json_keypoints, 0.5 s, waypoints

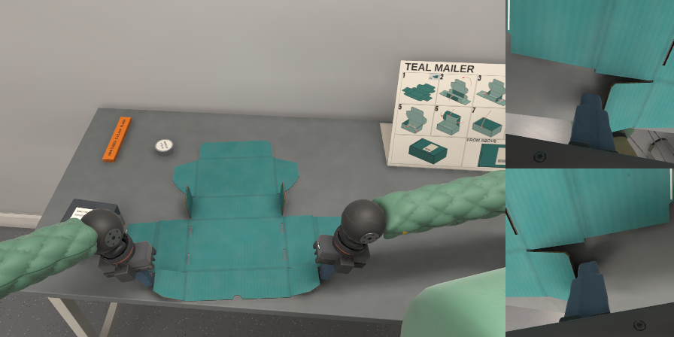R 538 -66 24, 4 26 -97, -17 -95 -26, 0. L 610 343 24, -5 -26 -97, -17 -95 26, 0. Base. Camera 69 196 933, 67 -13 -73, -21 -98 -1
{"right": {"points": [532.7, -96.7, 139.9, 539.6, -56.3, 26.7, 536.2, -75.3, 21.5]}, "left": {"points": [615.6, 374.2, 139.9, 608.1, 333.9, 26.7, 611.4, 352.9, 21.5]}, "base": [0.0, 0.0, 0.000]}

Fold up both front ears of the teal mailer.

{"right": {"points": [531.4, -100.4, 151.8, 543.4, -33.8, 52.2, 540.3, -51.2, 42.2]}, "left": {"points": [615.5, 378.7, 151.6, 603.7, 312.1, 52.0, 606.7, 329.2, 42.2]}, "base": [-0.1, 0.0, 0.000]}
